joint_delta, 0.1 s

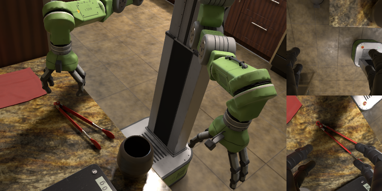R joints -29 41 46 16 132 131 20, 597 84 152, 0 0 -100, -78 63 0, 80, tips 18 -48 147, 18 47 147, -18 47 147, -18 -47 147. L joints 50 13 80 22 65 -154 105, 402 577 184, 0 -1 -100, 0 -100 1, 126, tips 18 74 147, 18 -74 147, -18 -74 147, -18 74 147. Torso joints 786. Camera 879 760 773, -52 -54 -66, -79 61 12

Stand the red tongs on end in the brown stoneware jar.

R488492493490529461398493t500498500i500498500m500498500r500502500 L514544457490470533457500
